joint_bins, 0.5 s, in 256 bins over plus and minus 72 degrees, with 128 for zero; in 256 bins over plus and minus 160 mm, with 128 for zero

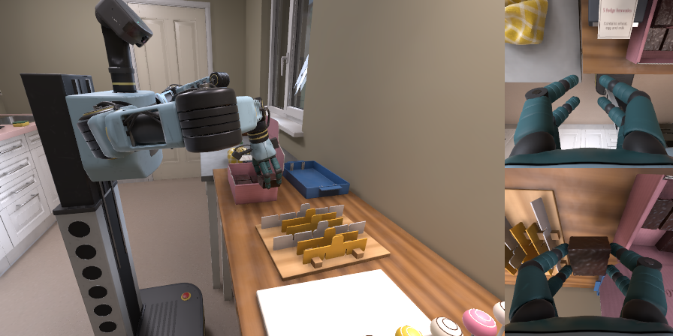R joints 105 45 -101 117 85 -79 -24, 466 -131 128, 27 2 -96, -10 99 -1, 50, tips 19 -33 131, 19 34 131, -19 34 131, -19 -33 131. L joints 113 81 -91 126 -74 105 -42, 357 305 201, 0 0 -100, 0 -100 0, 28, tips 19 22 131, 19 -22 131, -19 -22 131, -19 22 131. Torso joints 662. Base. Camera 262 -785 420, 21 91 -35, 98 -22 1

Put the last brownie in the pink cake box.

126 86 129 101 129 126 150 82 128 128 128 128 128 128 128 128 128 128 128 128 128 128 128 128 128 128 128 63 128 128 128 128 128 128 128 128 128 128 128 128 127 128 128 128
